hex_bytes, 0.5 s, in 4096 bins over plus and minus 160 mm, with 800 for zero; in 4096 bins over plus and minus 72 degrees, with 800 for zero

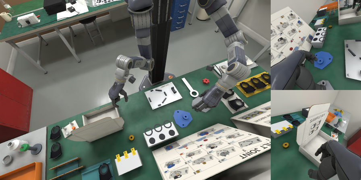R -153 649 307, 18 95 -25, -81 0 -58, 28, tips 15 17 125, 15 76 125, 6 44 74, -10 40 66, -21 39 60. L 284 679 305, -24 96 16, 55 0 83, 75, tips 15 -2 124, 24 -92 126, 7 -92 126, -10 -40 66, -22 -39 60. Base. Camera 778, -10 85 51, 99 11 0

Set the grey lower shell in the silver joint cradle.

7F88047FC800800800B6380080080080080080080080080080080080080080080077F8878387647AEA39359800800800800800800800800800800800800800800800800800800
